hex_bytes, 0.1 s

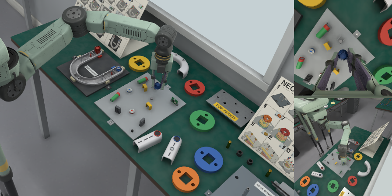R 152 1026 1059, 1 100 0, 100 -1 -7, 26. Base. Camera 1093, 7 73 68, 99 -10 0

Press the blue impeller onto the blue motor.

8A26D27D7805802865DBC800800800
